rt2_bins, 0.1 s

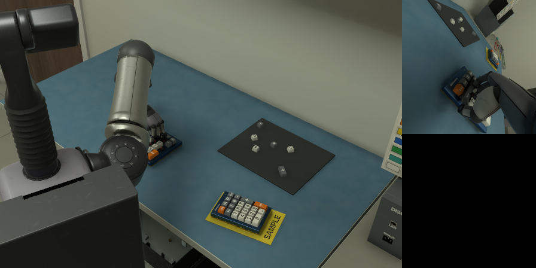R 429 -385 826, 0 0 -100, -94 -35 0, 6, tips 14 26 90, 15 51 92, 6 37 58, -8 35 52. Base. Camera -682 65 1787, 68 -38 -62, -48 -88 1

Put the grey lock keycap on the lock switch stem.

0 128 128 128 128 128 128 225 128 127 128 128 128 128 128 128 128 128 128 128 128 128 128
